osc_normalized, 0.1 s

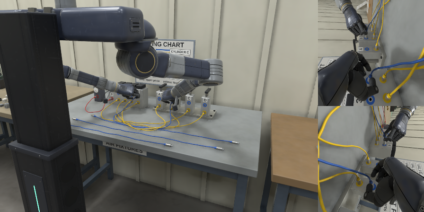R 679 -100 930, 77 1 -64, 0 100 1, 10, tips 18 30 107, 18 64 108, 6 44 74, -10 41 66, -21 39 59. L 678 148 929, 77 -13 -63, -1 98 -21, 9, tips 18 -29 106, 18 -64 107, 7 -44 74, -10 -40 66, -21 -40 59. Base. Camera -538 -563 1366, 86 39 -33, 41 -91 0

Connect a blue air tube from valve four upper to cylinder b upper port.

[-0.020, 0.010, -0.003, 0.000, 0.000, 0.000, 0.94, 0.000, 0.015, 0.000, 0.003, -0.015, 0.000, 0.000, 0.000, 0.000, 0.000, 0.000, 0.000, 0.000, 0.000, 0.000, -0.021, -0.014, 0.000, 0.000, 0.000, 0.000, 0.94, -0.003, -0.015, 0.003, 0.000, 0.012, 0.003, 0.000, 0.000, 0.000, 0.000, 0.000, 0.000, 0.000, 0.000, 0.000, 0.000, 0.000, 0.000]
